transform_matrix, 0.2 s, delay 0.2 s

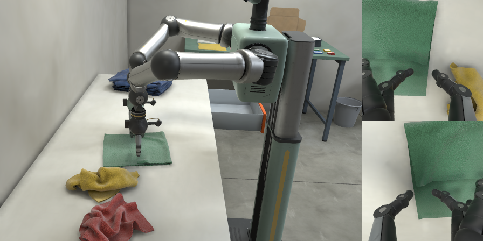R 555 -98 868, 0 0 -100, -17 99 0, 38, tips 0 -29 145, 23 102 129, 0 27 146, -23 98 134. L 513 145 871, 1 0 -100, -16 99 0, 38, tips 0 29 145, 23 -102 129, 0 -27 147, -23 -102 129. Base. Camera 339 1507 1625, 0 -91 -41, -100 -2 5
right matrix: -0.985 -0.170 -0.003 0.555 -0.170 0.985 -0.005 -0.098 0.004 -0.004 -1.000 0.868; gripper: 0.038; thumb: 0.000 -0.029 0.145; index: 0.023 0.102 0.129; middle: 0.000 0.027 0.146; ring: -0.023 0.098 0.134
left matrix: -0.987 -0.159 0.006 0.513 -0.159 0.987 0.003 0.145 -0.007 0.002 -1.000 0.871; gripper: 0.038; thumb: 0.000 0.029 0.145; index: 0.023 -0.102 0.129; middle: 0.000 -0.027 0.147; ring: -0.023 -0.102 0.129
base: 0.000 0.000 0.000

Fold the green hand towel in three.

right matrix: -0.986 -0.170 -0.003 0.600 -0.169 0.986 -0.005 -0.087 0.004 -0.004 -1.000 0.876; thumb: 0.000 -0.028 0.145; middle: 0.000 0.027 0.147; ring: -0.023 0.102 0.129
left matrix: -0.984 -0.180 0.003 0.558 -0.180 0.984 0.002 0.149 -0.004 0.001 -1.000 0.879; thumb: 0.000 0.028 0.145
